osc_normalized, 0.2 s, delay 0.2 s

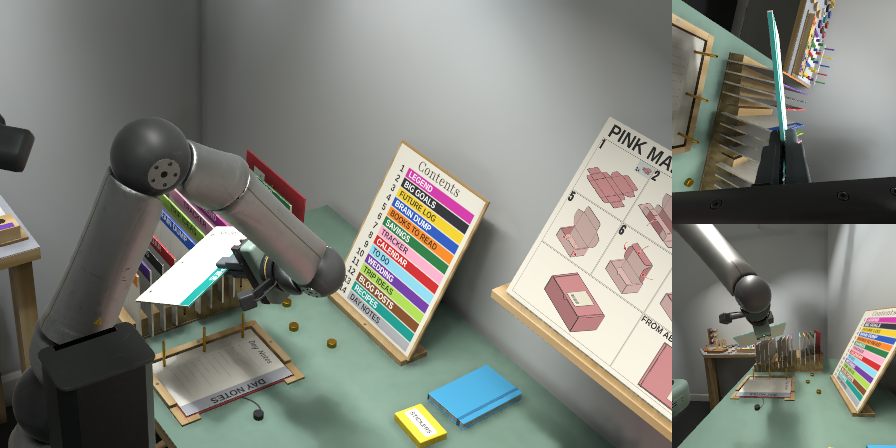R 201 -354 247, 88 22 -43, 34 34 88, 2. Camera -1069 356 1282, 68 -49 -54, -56 -83 6

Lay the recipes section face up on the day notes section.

[-0.072, -0.004, -0.311, 0.138, -0.135, -0.164, 1.00]
